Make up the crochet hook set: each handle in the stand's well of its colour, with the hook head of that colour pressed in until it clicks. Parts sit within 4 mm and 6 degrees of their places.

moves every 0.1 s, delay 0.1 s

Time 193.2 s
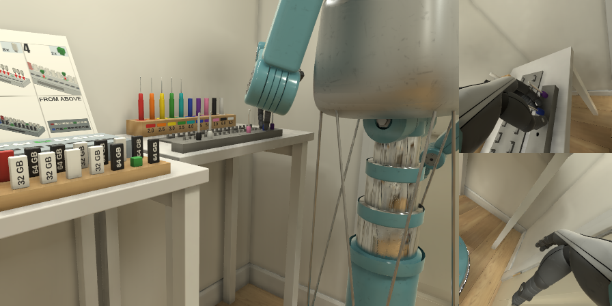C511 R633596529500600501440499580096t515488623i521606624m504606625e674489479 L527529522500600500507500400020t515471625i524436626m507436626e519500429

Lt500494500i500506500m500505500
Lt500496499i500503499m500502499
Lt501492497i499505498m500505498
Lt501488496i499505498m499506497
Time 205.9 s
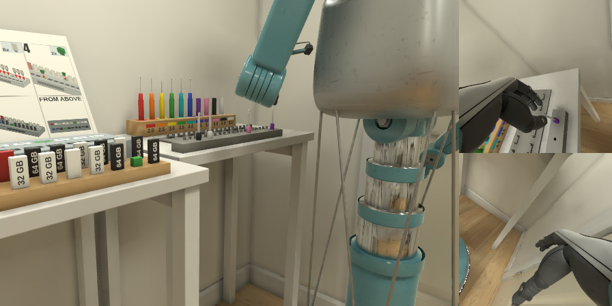C511 R633596529500600501440499580096t515488623i521606624m504606625e674489479 L534511530500600500508500400022t515472624i524435626m506435625e515497445

hold
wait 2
L499517498
L499534497500501500500
L500540497
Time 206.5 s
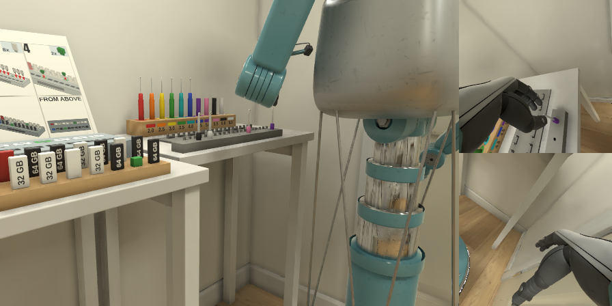C511 R633596529500600501440499580096t515488623i521606624m504606625e674489479 L534511530500600500508500400022t515472624i524435626m506435625e515498444

L500534499
L500524500
L500514500
L500506500
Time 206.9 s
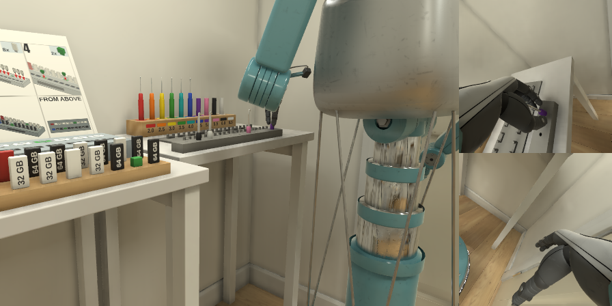C511 R633596529500600501440499580096t515488623i521606624m504606625e674489479 L533527529500600499507499400022t515472624i524435626m506435625e517499438

hold
hold
hold
Lt500495500i500506500m500505500
hold
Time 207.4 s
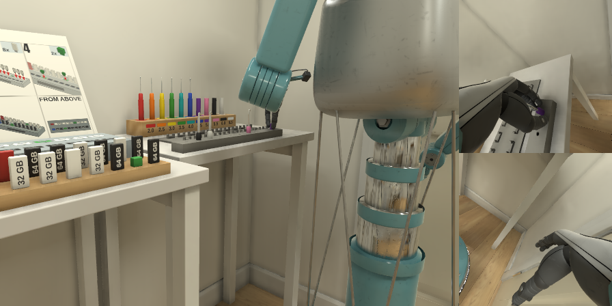C511 R633596529500600501440499580096t515488623i521606624m504606625e674489479 L533529529500600500507500400022t515472624i524435626m506435625e517499437

Li500506500m500505500
Lt500496500i500506500m500505500
Lt500496500m500505500
Lt500496500
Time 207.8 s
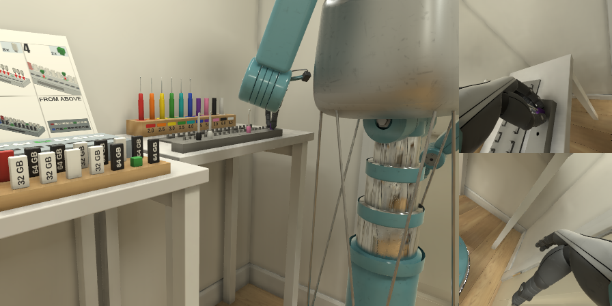C511 R633596529500600501440499580096t515488623i521606624m504606625e674489479 L533529529500600500507500400009t515466624i524442626m507442625e517499437

Lt500499499i499503499m500501499
Lt500494498i499505498m500503498
Lt501489496i498507497m499505497
hold
